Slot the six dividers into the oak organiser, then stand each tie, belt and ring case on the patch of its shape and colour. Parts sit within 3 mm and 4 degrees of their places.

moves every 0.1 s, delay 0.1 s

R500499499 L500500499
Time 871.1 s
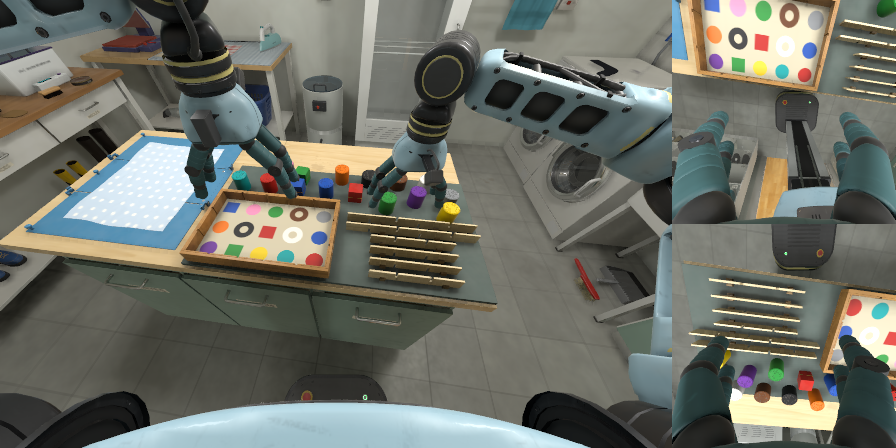C552 R535581332500600500400500499112t519434631i519566631m481566631r481434631e599537290 L467558315500600500600500501112t519566631i519434631m481434631r481566631e402516277 E500552

B501504502
B502514509
B504527517
B506540525
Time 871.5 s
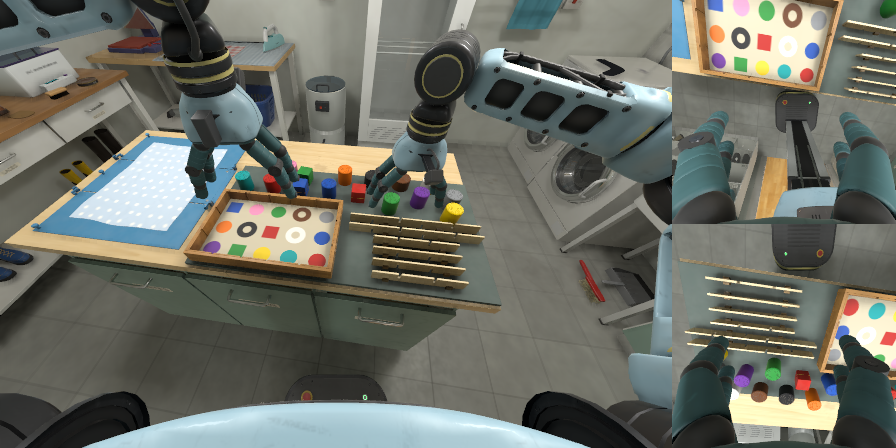C552 R534581332499600500400499499112t519434631i519566631m481566631r481434631e596537291 L466558315499600500600501501112t519566631i519434631m481434631r481566631e399516278 E500552

R492499499 B508551531
L494500499 B508558536
B508561538
B508559537
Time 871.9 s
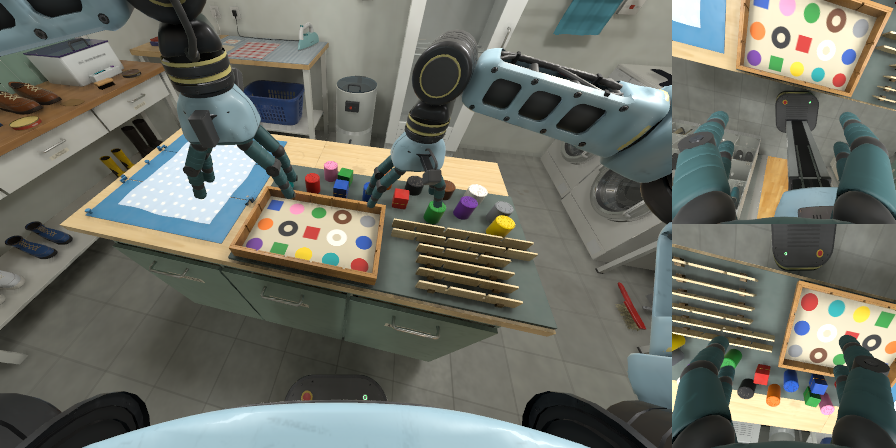C552 R535581331500600500400500499112t519434631i519566631m481566631r481434631e599537290 L467558315500600500600500501112t519566631i519434631m481434631r481566631e402516277 E500552

B508554534
B507545529
B505535522
B503522514
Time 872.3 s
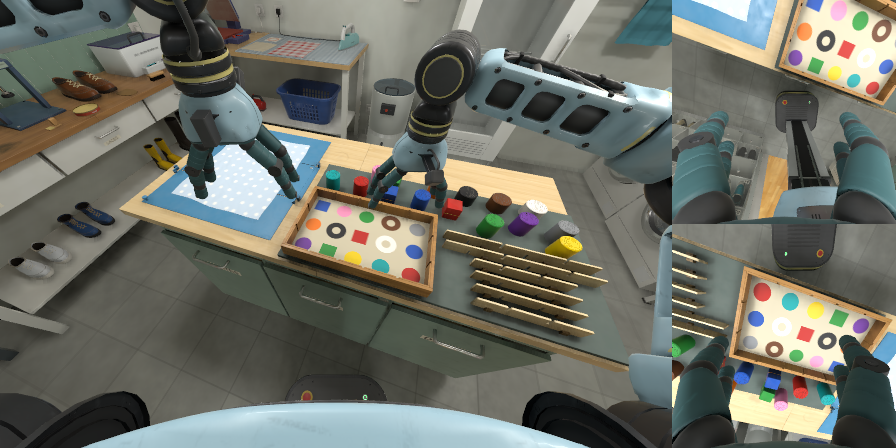C552 R536581331501600500400501499112t519434631i519566631m481566631r481434631e602537289 L468558315501600500600499501112t519566631i519434631m481434631r481566631e405516277 E500552

hold
hold
hold
hold
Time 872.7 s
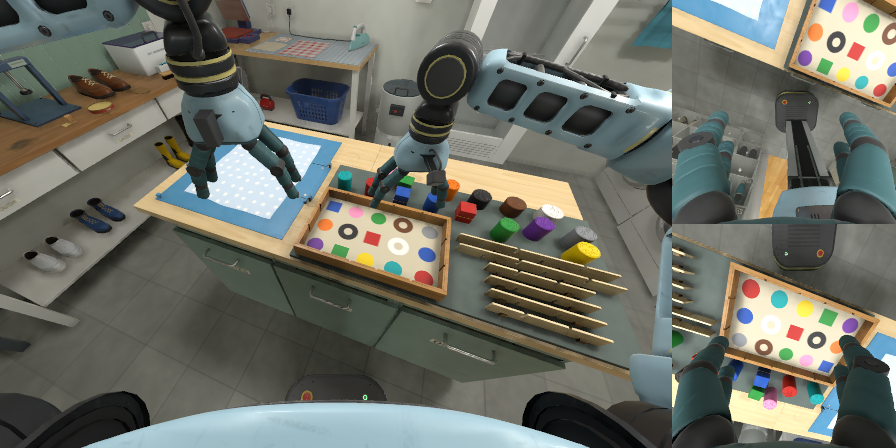C552 R535581331500600500400500499112t519434631i519566631m481566631r481434631e599537290 L468558315500600500600500501112t519566631i519434631m481434631r481566631e401516278 E500552

hold
hold
hold
hold
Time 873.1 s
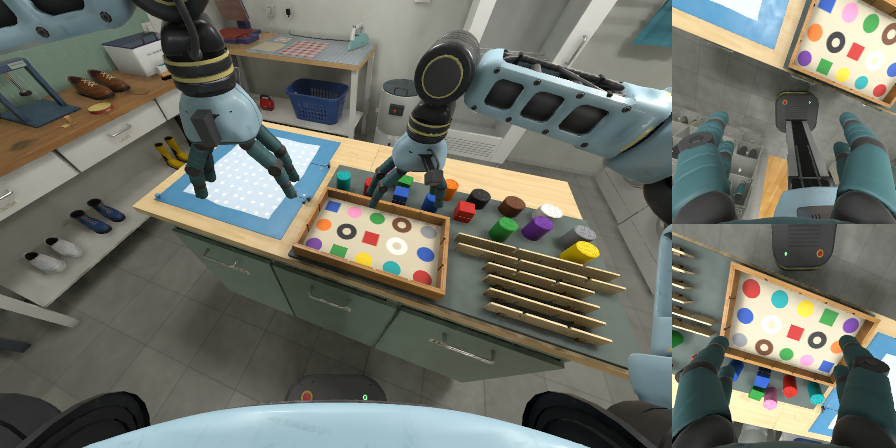C552 R535581331500600500400500499112t519434631i519566631m481566631r481434631e599537290 L467558315500600500600500501112t519566631i519434631m481434631r481566631e402516277 E500552

hold
E496498
E476491
E446479
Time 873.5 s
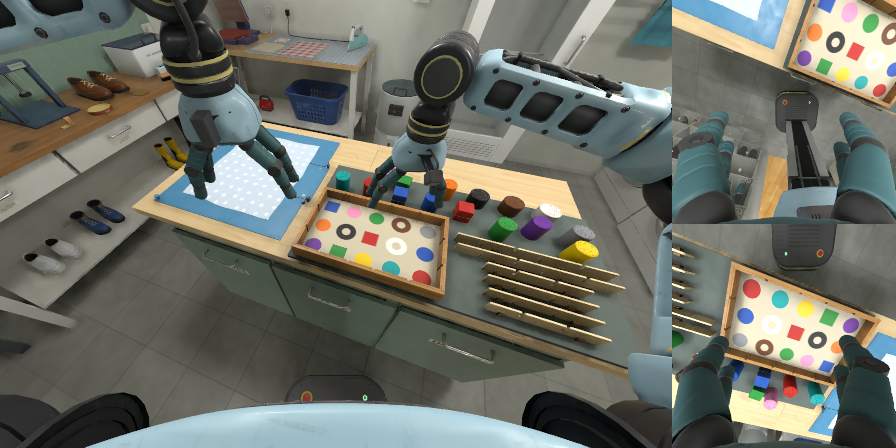C551 R533581332500600500400500497112t519434631i519566631m481566631r481434631e597537292 L465558314500600500600500503112t519566631i519434631m481434631r481566631e401516275 E499551

E418468
E406463
E417467
E445478
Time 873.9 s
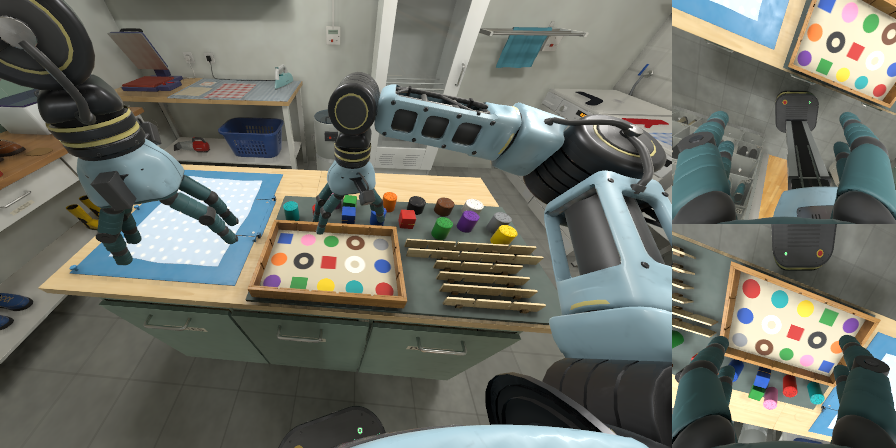C544 R497584335500600500407500464112t519434631i519566631m481566631r481434631e571540320 L440561296500600500593500536112t519566631i519434631m481434631r481566631e392519237 E479543

hold
hold
hold
hold
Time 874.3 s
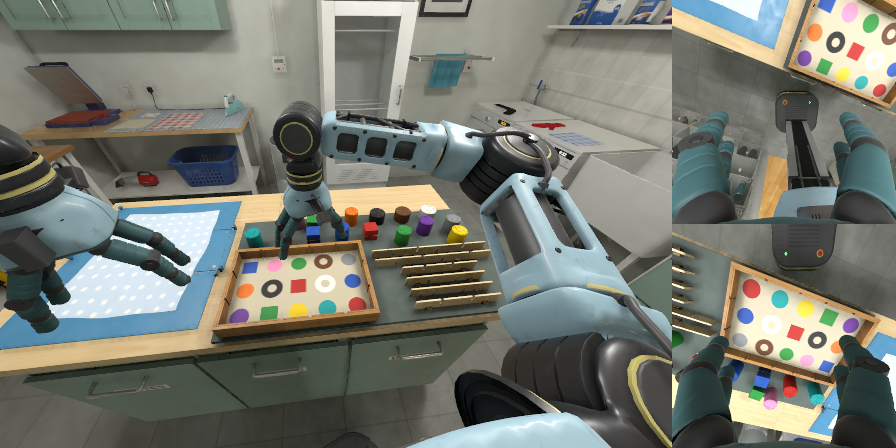C541 R487585334500600500411500455112t519434631i519566631m481566631r481434631e562540326 L433562289500600500589500545112t519566631i519434631m481434631r481566631e392520226 E474541

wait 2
L490500493
L479500487
L465500479
L455499474
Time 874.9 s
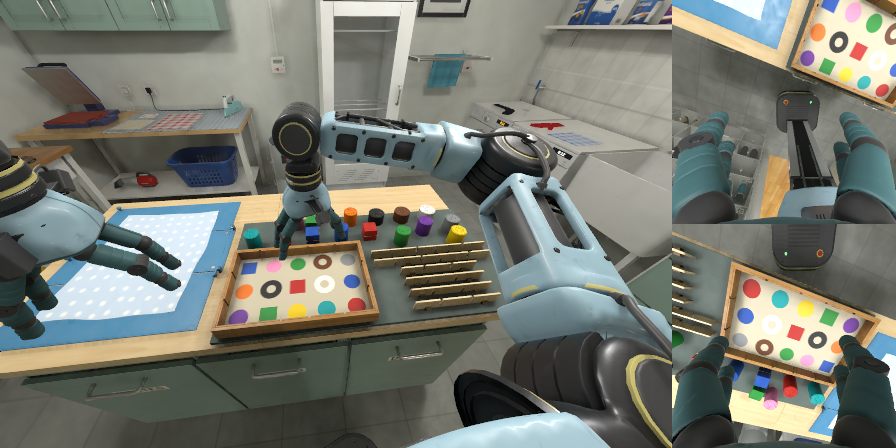C541 R487585334500600500411500455112t519434631i519566631m481566631r481434631e562540326 L427562285500600500589500545112t519566631i519434631m481434631r481566631e389522222 E474541

L449499471
L447500470
L448500470e487521461
L451500472e491518466
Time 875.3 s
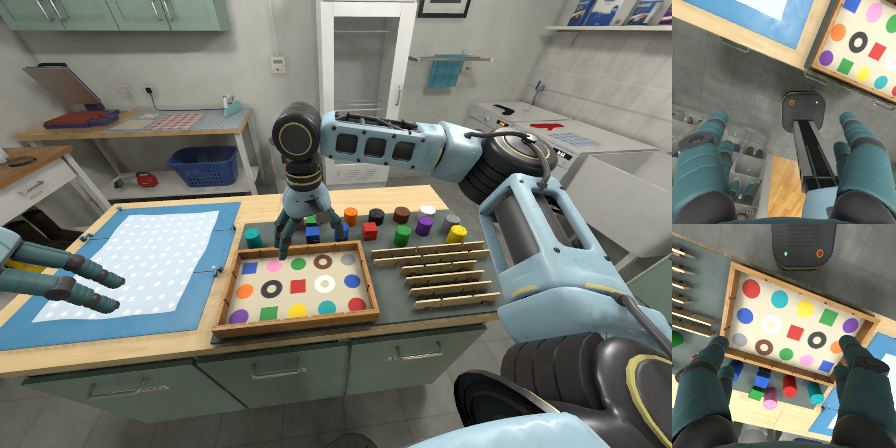C541 R487585334500600500411500455112t519434631i519566631m481566631r481434631e562540326 L413562278501600501589499545112t519566631i519434631m481434631r481566631e384529210 E474541

L459500476
L468499481
L480500487
hold
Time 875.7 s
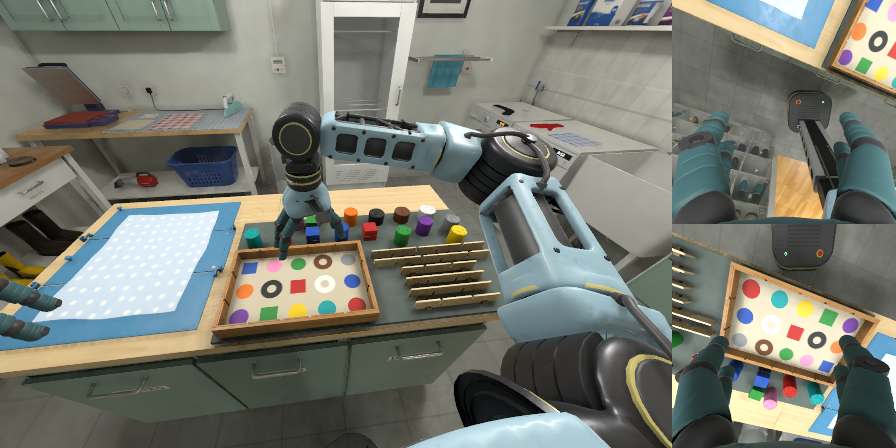C541 R487585334500600500411500455112t519434631i519566631m481566631r481434631e562540326 L401562271501600500589499545112t519566631i519434631m481434631r481566631e382534202 E474541

hold
hold
hold
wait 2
L501499499
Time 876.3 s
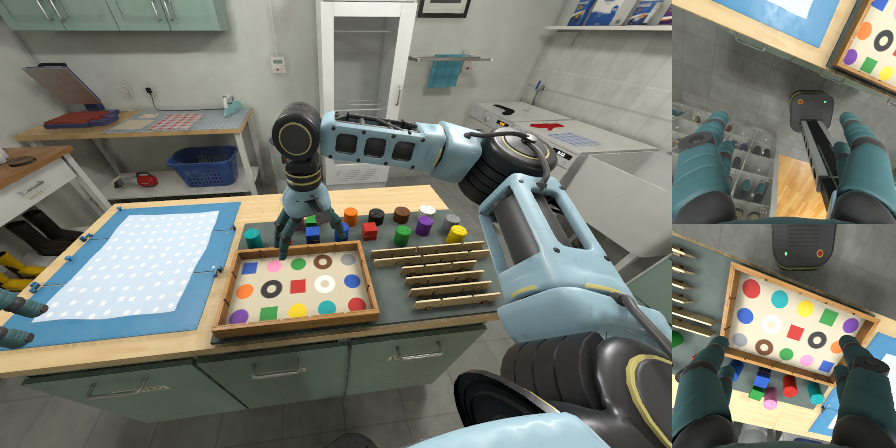C541 R487585334500600500411500455112t519434631i519566631m481566631r481434631e562540326 L400562270500600500589500545112t519566631i519434631m481434631r481566631e382534201 E474541

L502498499
hold
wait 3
Rt500512500i500488500m500488500r500512500
R501499499
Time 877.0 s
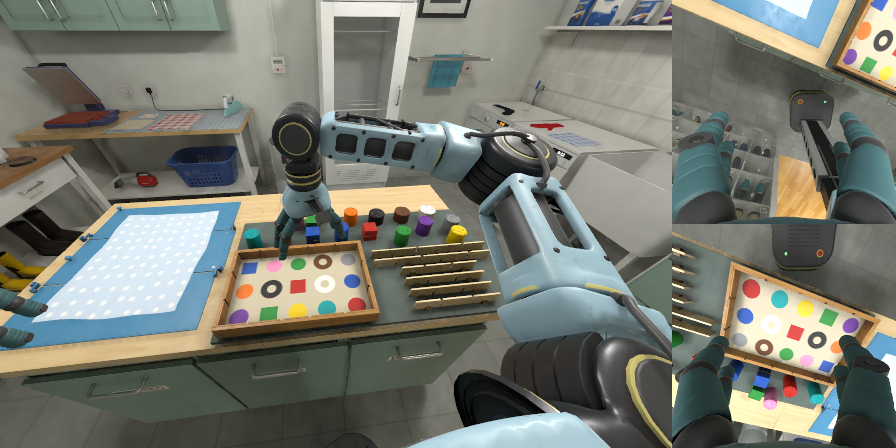C541 R487585334500600500411500455111t519436631i519564631m481564631r481436631e562540326 L400562270500600500589500545112t519566631i519434631m481434631r481566631e382534201 E474541

Rt500511500i500489500m500489500r500511500
Rt500510499i500490499m500490499r500510499
Rt500511500i500490500m500490500r500510500
Rt500511500i500489500m500489500r500511500
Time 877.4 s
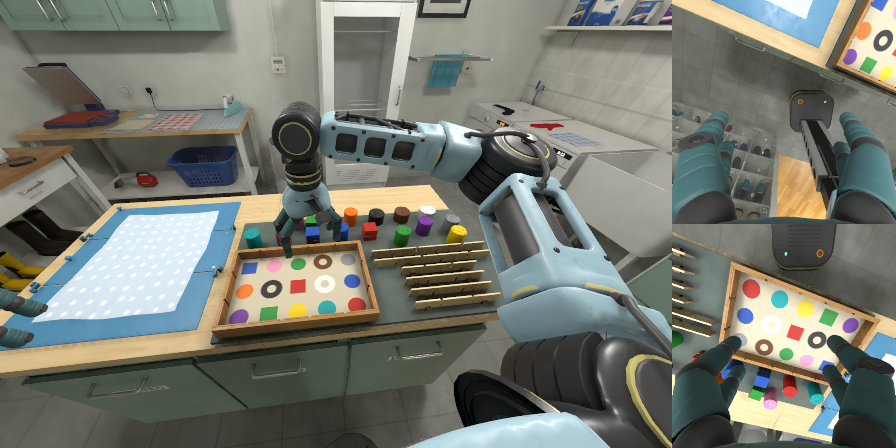C541 R487585334500600500411500455082t519452631i519550631m481550631r481450631e562540326 L400562270500600500589500545112t519566631i519434631m481434631r481566631e382534201 E474541

Rt500512500i500489500m500489500r500511500
Rt500512500i500489500m500489500r500511500
Rt500511500i500489500m500489500r500511500
Rt500512500i500489500m500489500r500511500
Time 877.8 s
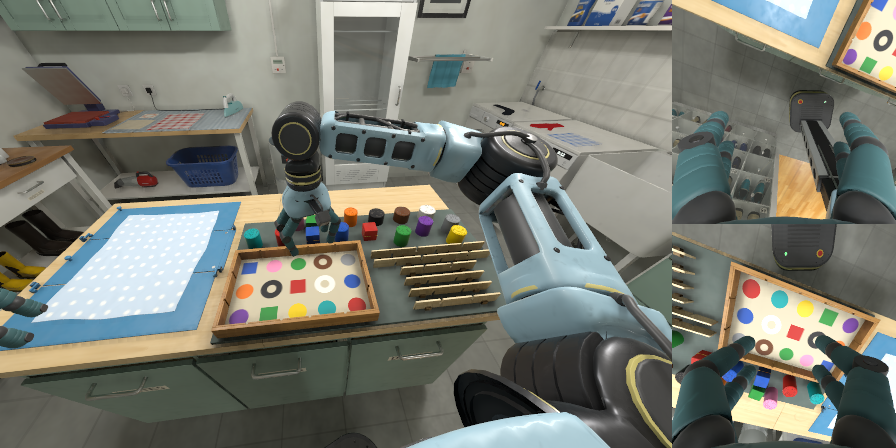C541 R487585334500600500411500455055t519466631i519538631m481538631r481462631e562540326 L400562270500600500589500545112t519566631i519434631m481434631r481566631e382534201 E474541

Rt500512500i500488500m500488500r500512500
Rt500512500i500488500m500488500r500512500
Rt500513500i500487500m500487500r500513500
Rt500506500i500487500m500487500r500513500
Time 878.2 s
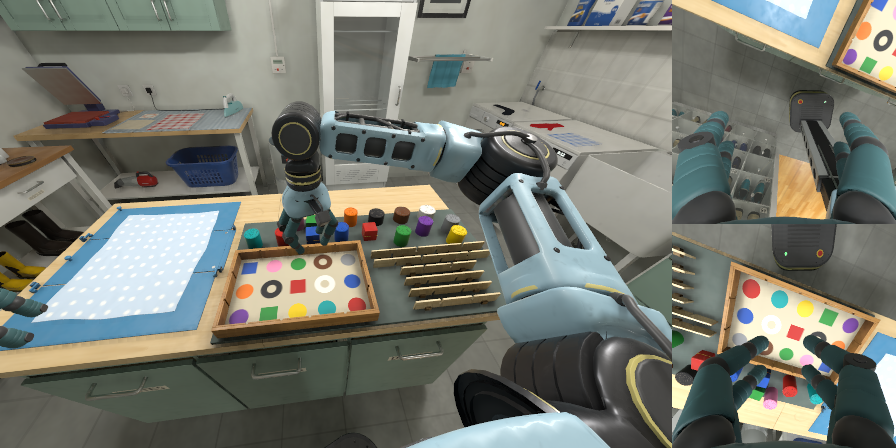C541 R487585334500600500411500455028t519480631i519524632m481524632r481476632e562540326 L400562270500600500589500545112t519566631i519434631m481434631r481566631e382534201 E474541

Rt500506500i500494500m500494500r500506500
Ri500494500m500494500r500506500
Rt500506498i500493497m500493497r500507497
Rt500501499i500498499m500498499r500502499
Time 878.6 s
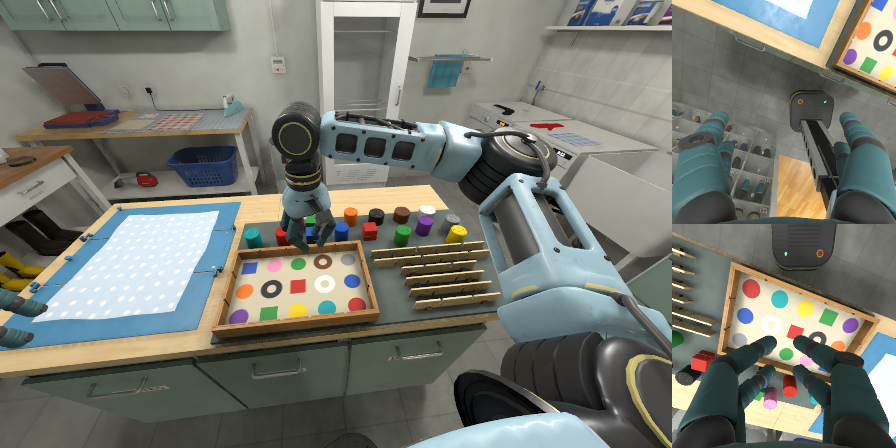C541 R487585334500600500411500455013t519486631i519516631m481516631r481484631e562540326 L400562270500600500589500545112t519566631i519434631m481434631r481566631e382534201 E474541

Rt500499500i500499500m500499500r500501500
Rt500498501
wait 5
R501499499
R502499498
hold
hold
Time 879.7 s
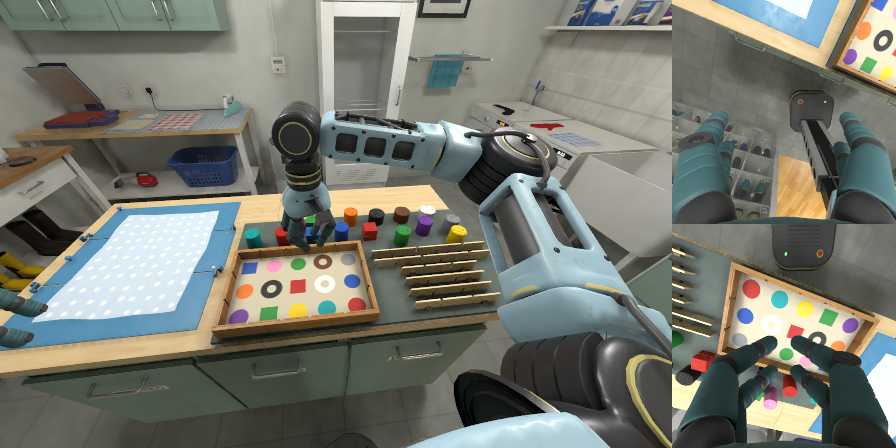C541 R487585334500600500411500455013t519486631i519515631m481515631r481485631e562540326 L400562270500600500589500545112t519566631i519434631m481434631r481566631e382534201 E474541

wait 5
R500500500
R498501503502501502500
R494503508504503506500
R488506516508506512500
R481507524512508518500
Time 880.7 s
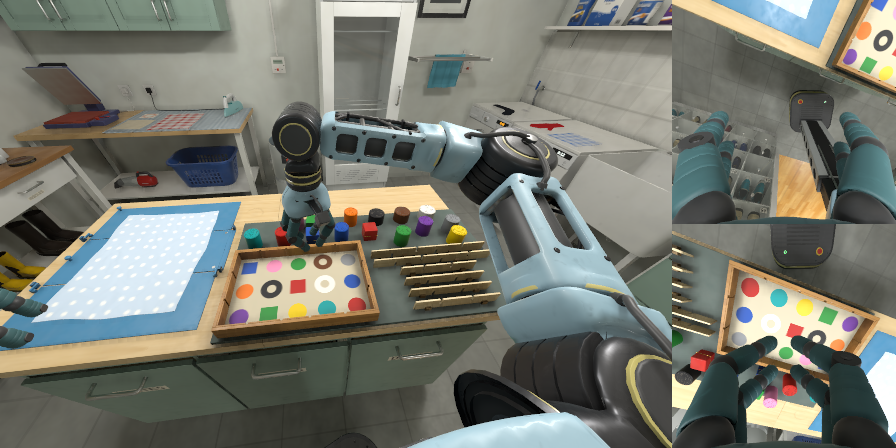C541 R486585335497600502410498456013t519486631i519515631m481515631r481485631e563541326 L400562270500600500589500545112t519566631i519434631m481434631r481566631e382534201 E474541

R475506531516510525500
R469501537519510531500
R465493541522510538500
R464482542525507543500
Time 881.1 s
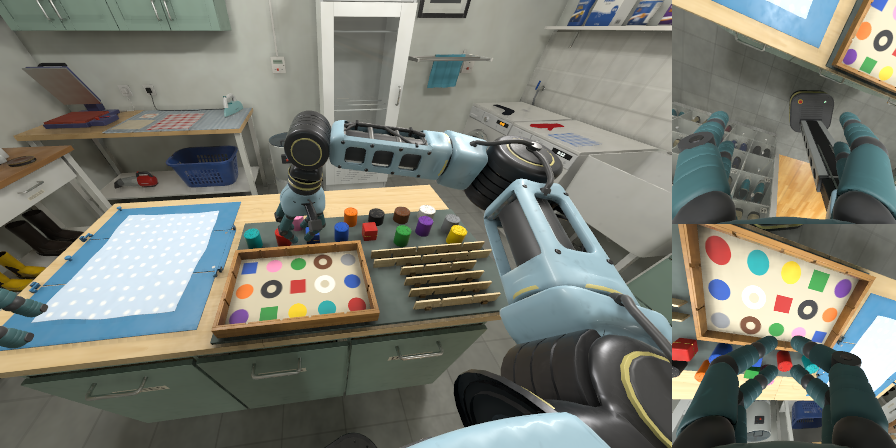C541 R477587346473594519409481464013t519486631i519515631m481515631r481485631e568545326 L400562270500600500589500545112t519566631i519434631m481434631r481566631e382534201 E474541

R465468538527504549500
R470453530529498552500
R479438518531491553500
R493426504535484552500e544522481
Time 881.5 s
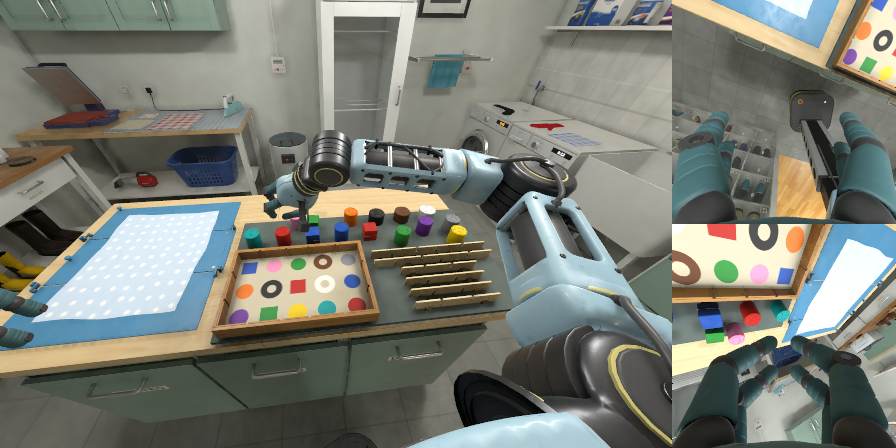C541 R465577358434562543425449458013t519486631i519515631m481515631r481485631e578552323 L400562270500600500589500545112t519566631i519434631m481434631r481566631e382534201 E474541

R510420490539477547500e549517475
R529424475544471537500e552513468 Le500500502
R546438460549466524500e554509461 Le500499502
R559464451552465508500e554503453
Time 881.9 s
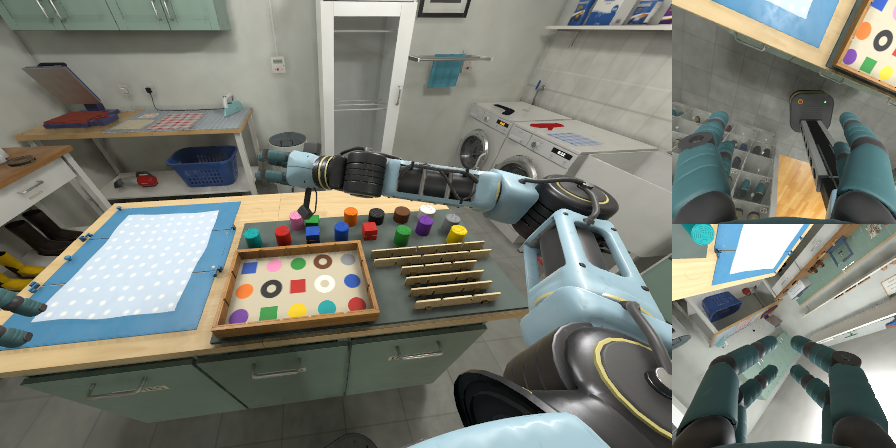C541 R466551356408505538466446423013t519486631i519515631m481515631r481485631e594556314 L400561270500600500589500545112t519566631i519434631m481434631r481566631e382534201 E474541

R568499446552465490500e551498448
R575536448549467473500e546495445
R585566456542470457500e540492443
R597588469533476444500e534488442 Le500498500
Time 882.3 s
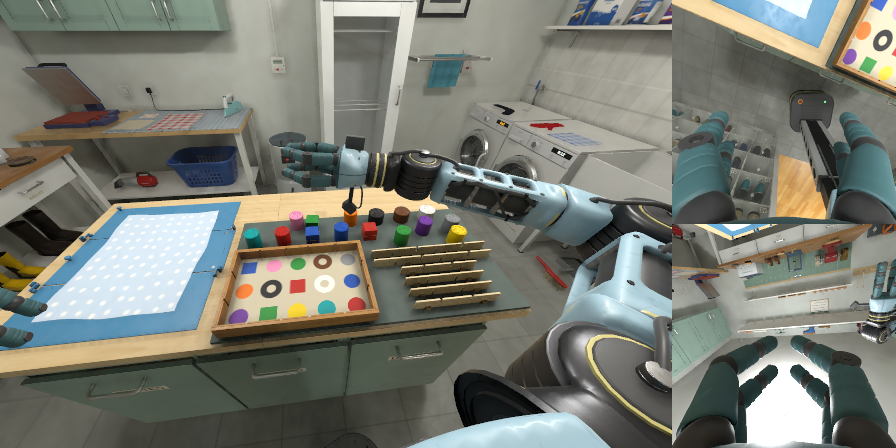C541 R487550340400501503497497400013t519486631i519515631m481515631r481485631e609555297 L400561271500600500589500545112t519566631i519434631m481434631r481566631e381534202 E474541

R612597481524484435500
R626595490515492430500
R636580495509499430500
R640561496504505433500e509482457
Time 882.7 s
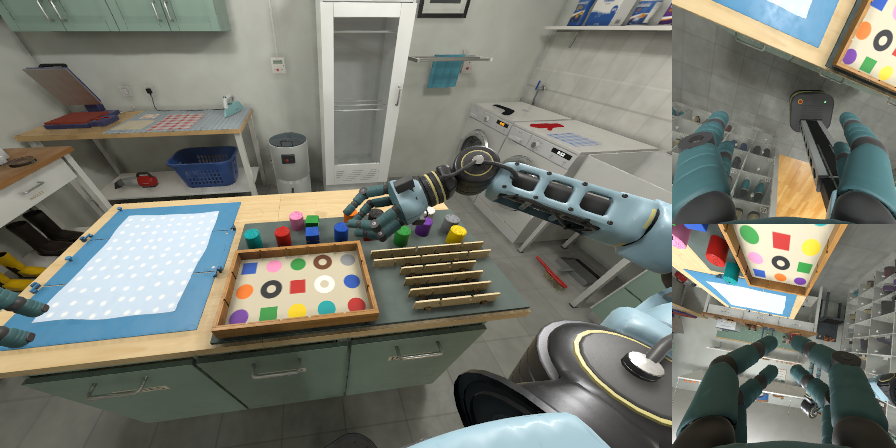C541 R520580334421561494521518404013t519486631i519515631m481515631r481485631e617550279 L400562271500600500589500545112t519566631i519434631m481434631r481566631e381534202 E474541

R635541494500509438500e506485463
R622523491498512445500e504487468
R603509488498512454500e501487474
R580501488498511464500e500489481
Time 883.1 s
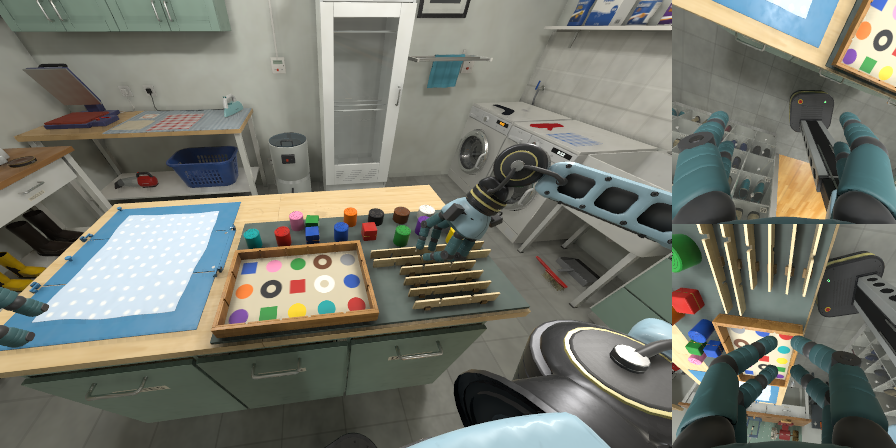C541 R562595333472596500520506402013t519486631i519515631m481515631r481485631e619546268 L400562271500600500589500545112t519566631i519434631m481434631r481566631e381534202 E474541

R555497490498508474500e500492488
R532497493
hold
hold
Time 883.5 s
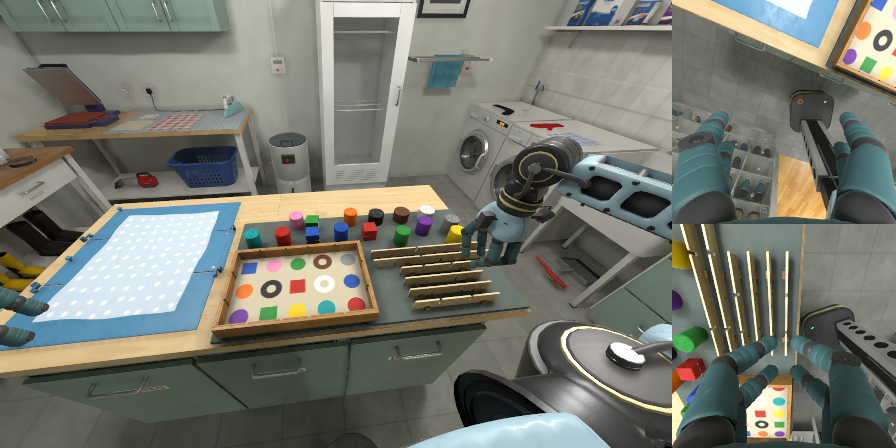C541 R580595330498600500512500401013t519486631i519515631m481515631r481485631e619544264 L400562271500600500589500545112t519566631i519434631m481434631r481566631e381534202 E474541

hold
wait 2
L500500498
hold
R499499499
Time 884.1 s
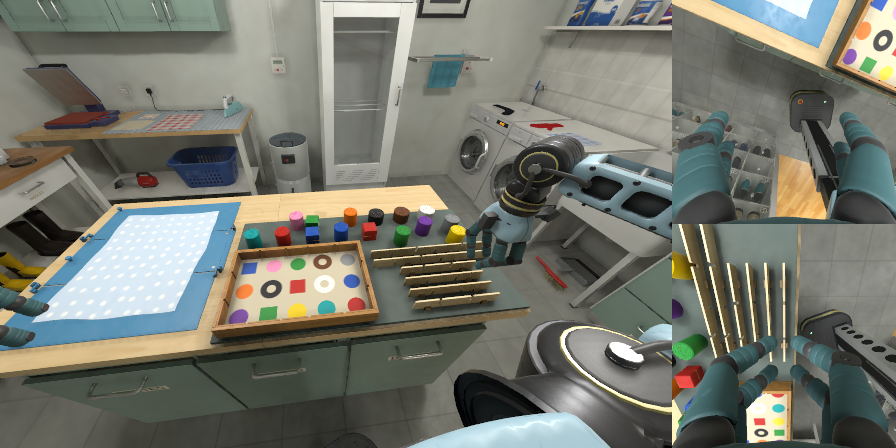C541 R580594330500600499512500401013t519486631i519515631m481515631r481485631e619543264 L400562271500600500589500545112t519566631i519434631m481434631r481566631e381534202 E474541

hold
hold
hold
R500511499
R500523499
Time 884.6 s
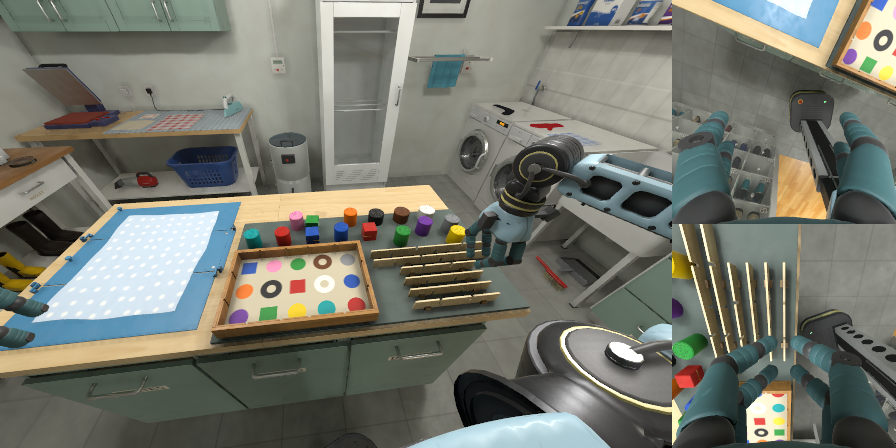C541 R580595330500600500512500401013t519486631i519515631m481515631r481485631e619543265 L400562271500600500589500545112t519566631i519434631m481434631r481566631e381534202 E474541

R500539499
R500549499
R500556499
R500557498501500500500e500503508
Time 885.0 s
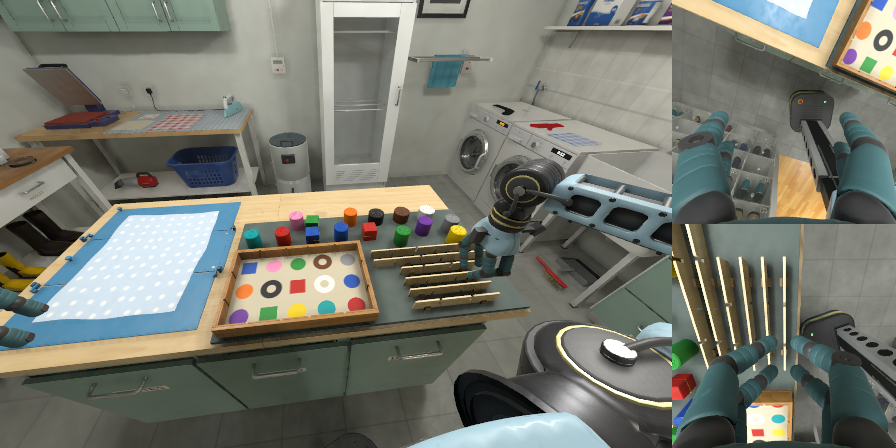C541 R580609330500600499512499401013t519486631i519515631m481515631r481485631e619543266 L400562271500600500589500545112t519566631i519434631m481434631r481566631e381534202 E474541

R500550498
R501541498
R500526498
R500514498
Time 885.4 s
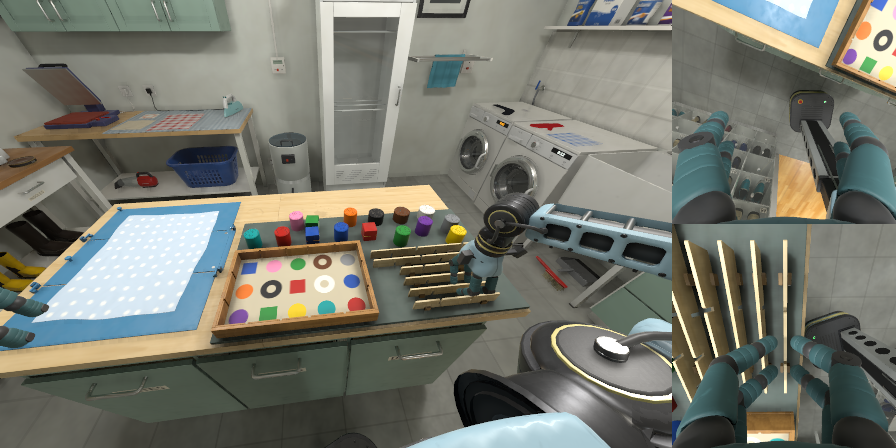C541 R580623330500600500512500401013t519486631i519515631m481515631r481485631e619544268 L400562271500600500589500545112t519566631i519434631m481434631r481566631e381534202 E474541

hold
hold
hold
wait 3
R503508499
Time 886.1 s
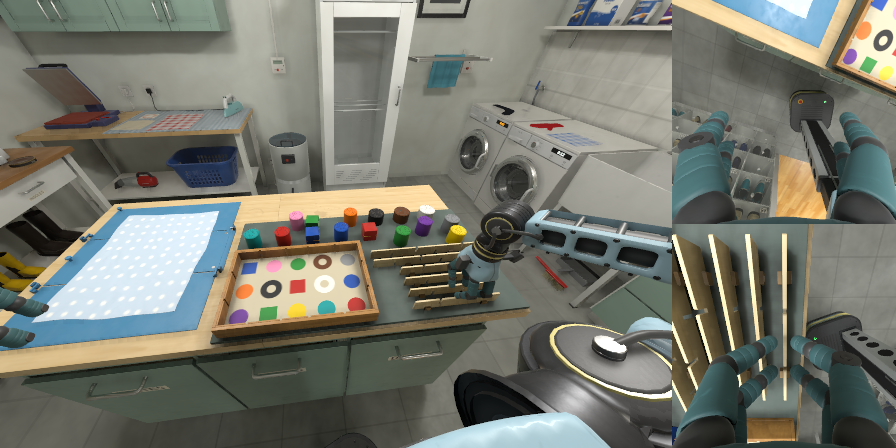C541 R580624330500600500512500401013t519486631i519515631m481515631r481485631e619544269 L400562271500600500589500545112t519566631i519434631m481434631r481566631e381534202 E474541

R505516499
R505524499
R504526499
R502523499
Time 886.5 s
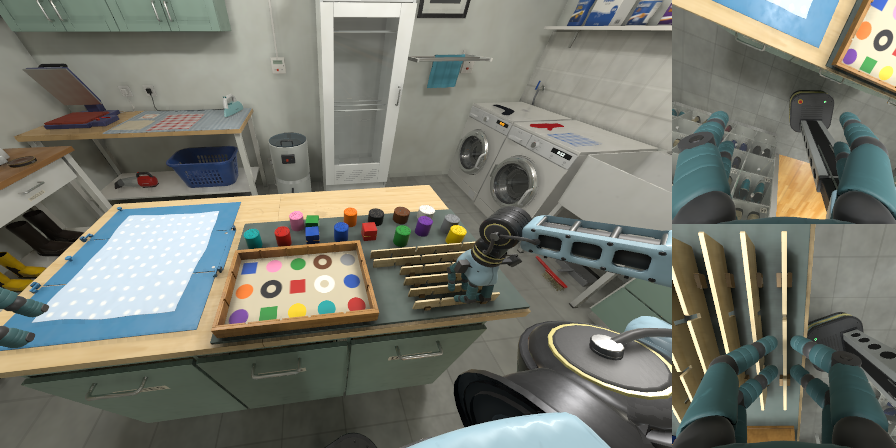C541 R581630330500600500512500401013t519486631i519515631m481515631r481485631e618544271 L400562271500600500589500545112t519566631i519434631m481434631r481566631e381534202 E474541

R501519498
R500512498
hold
hold
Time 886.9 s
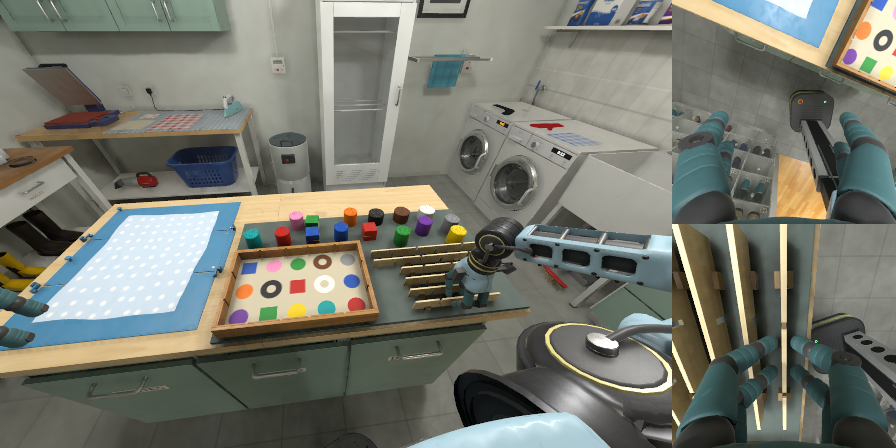C541 R581635330500600500512500401013t519486631i519515631m481515631r481485631e618545273 L400562271500600500589500545112t519566631i519434631m481434631r481566631e381534202 E474541

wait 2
Rt500505500i500495500m500495500r500505500
hold
Rt500505500i500495500m500495500r500505500
Rt500505500i500494500m500494500r500505500
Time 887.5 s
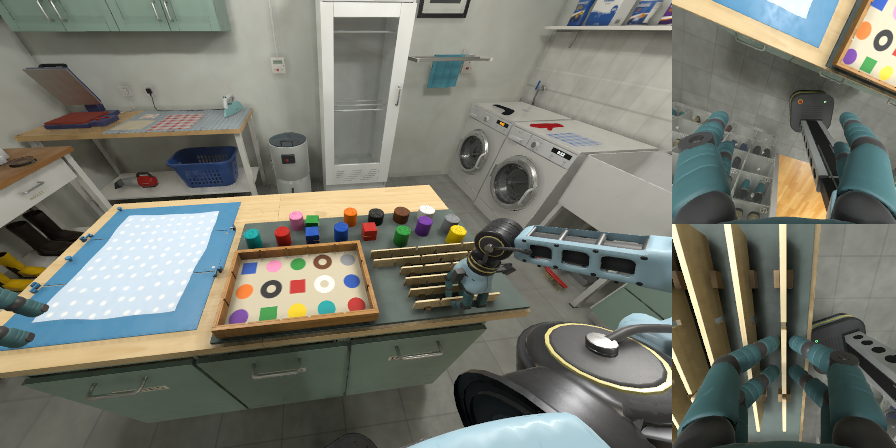C541 R581635330500600500512500401005t519490631i519511631m481511631r481489631e618545273 L400562271500600500589500545112t519566631i519434631m481434631r481566631e381534202 E474541

Rt500505500i500494500m500495500r500505500
Rt500501499i500498499m500499499r500501499
Rt500511495i500484492m500484492r500516492
Rt500520487i500470480m500470480r500530480
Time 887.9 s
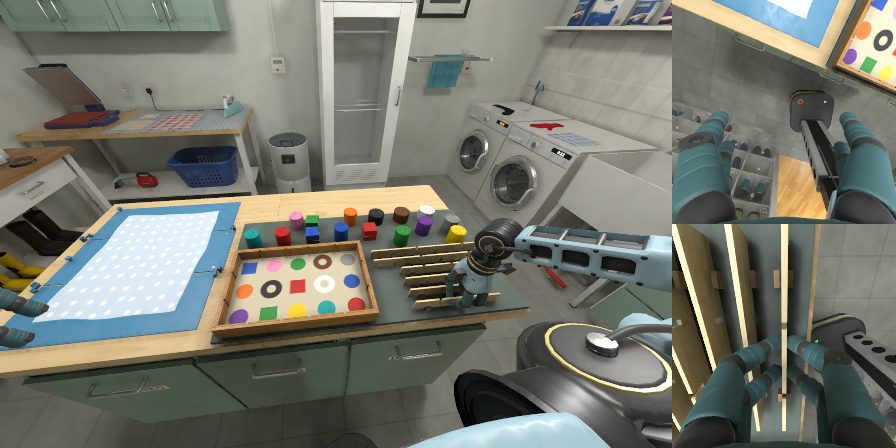C541 R581635330500600500512500401002t519491632i519510632m481509632r481491632e618545273 L400562271500600500589500545112t519566631i519434631m481434631r481566631e381534202 E474541

Rt500527482i500462470m500462471r500538471
hold
R500495499t500525484r500536472
R500487499t500524484
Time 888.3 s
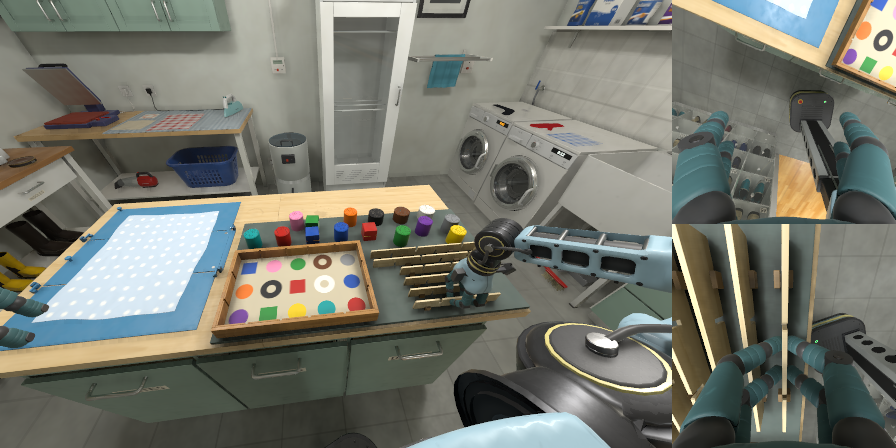C541 R581635330500600500512500401000t519494630i519508631m481507631r481493630e618545272 L400562271500600500589500545112t519566631i519434631m481434631r481566631e381534202 E474541

R499475500
R498464500500499500500e502497486
R490457500500495500500e501499490
R476455500500488500500e500503500
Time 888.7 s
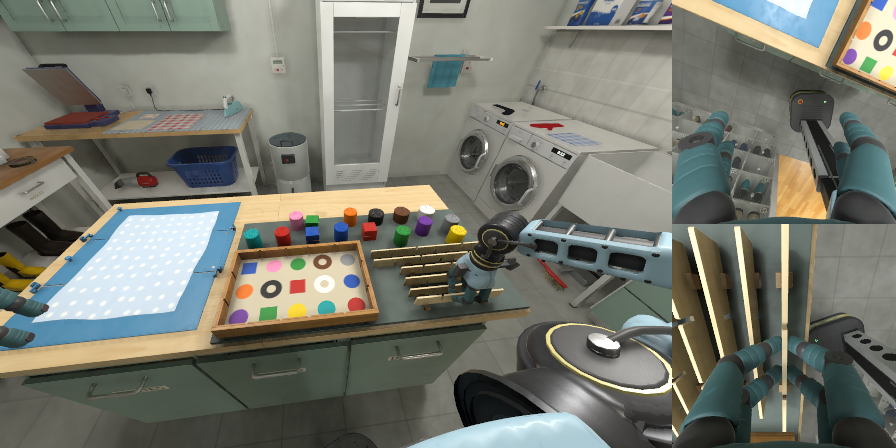C541 R581628330500600500512500401000t519494630i519508631m481507631r481493630e619544269 L400562271500600500589500545112t519566631i519434631m481434631r481566631e381534202 E474541

R457459502500480500500e498509518
R439467504500473500500e494516538
R426477505500469500500
R419486505500468500500
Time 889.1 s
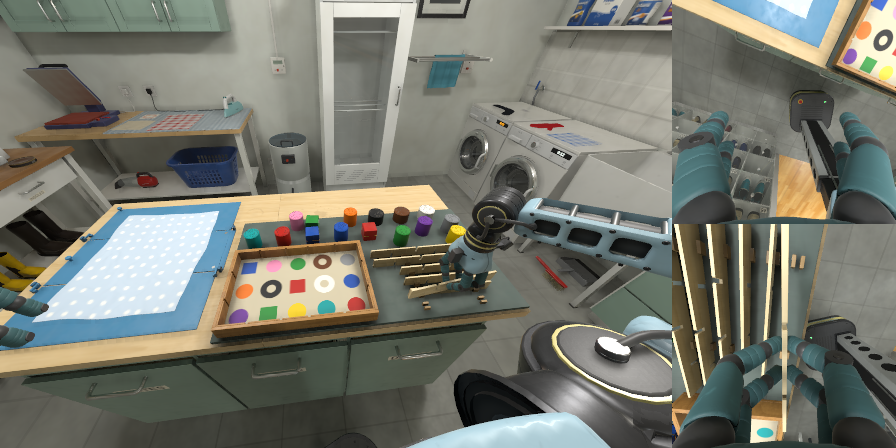C541 R568616331500600500533500406000t519494630i519508631m481507631r481493630e617548277 L400562271500600500589500545112t519566631i519434631m481434631r481566631e381534202 E474541

R415492505500469500500
R414496505500470500500
R414498505500470501500
R414499505500471501500
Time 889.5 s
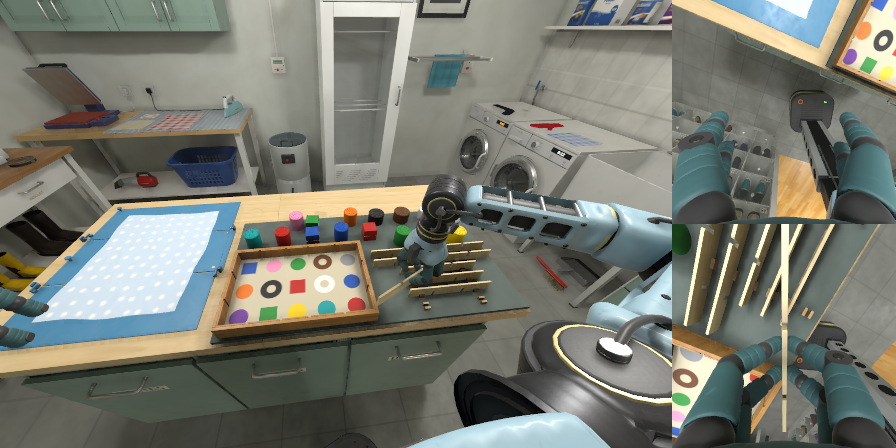C541 R542613333501600500562499422000t519494630i519508631m481507631r481493630e607558300 L400562271500600500589500545112t519566631i519434631m481434631r481566631e381534201 E474541

R413499505500472501500e433529563
R413499505500472501500
R413499504500473501500
R414499505501473501500
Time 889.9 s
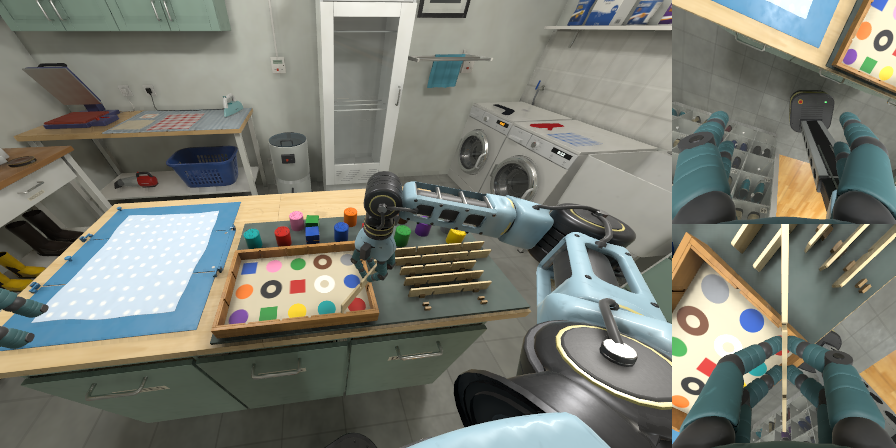C541 R515613335501600499583499444000t519494630i519508631m481507631r481493630e586566318 L400562270500600500589500545112t519566631i519434631m481434631r481566631e381534201 E474541

R414500505501473501500
R414500505501473501500
R414500505501474501500
R415500505501474501500
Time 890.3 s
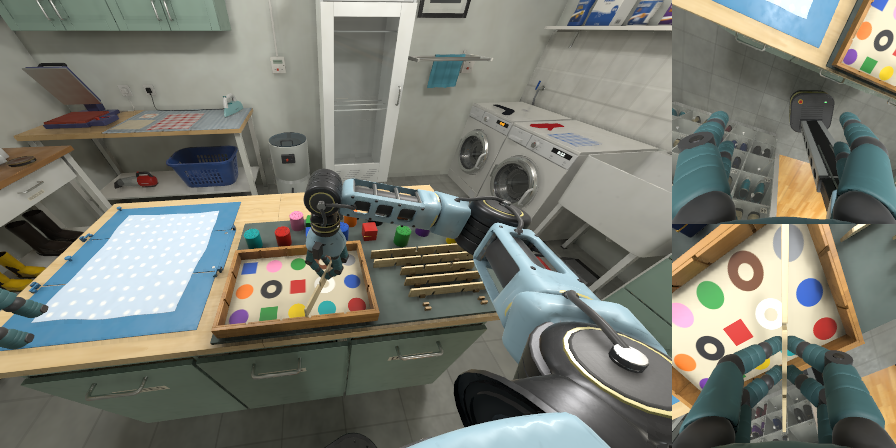C541 R489613337501600499596499470000t519494630i519508631m481507631r481493630e560569327 L400562270500600500589500545112t519566631i519434631m481434631r481566631e382534201 E474541

R416502506501475501500
R418505506501476501500
R425510506501478502500
R434515505501482502500
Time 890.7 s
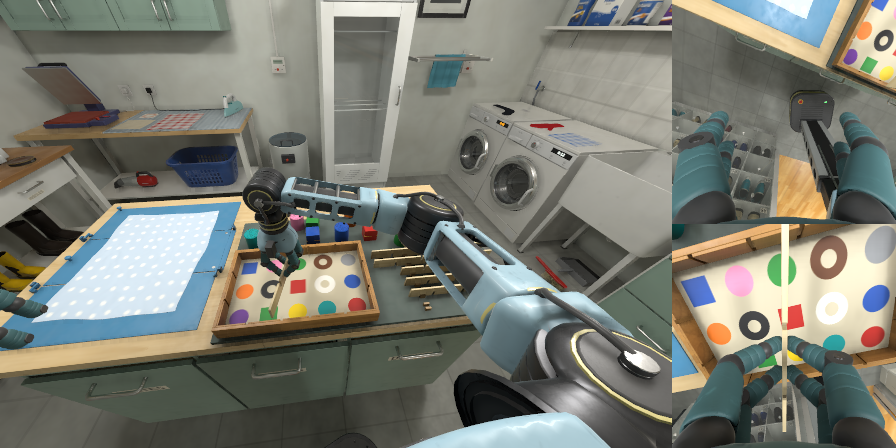C541 R462614338501600499600499497000t519494630i519508631m481507631r481493630e534567325 L400562270500600500589500545112t519566631i519434631m481434631r481566631e382534201 E474541

R450519504501487502500t500524485m500463471
R466523503
R481521503502496501500
R492514503
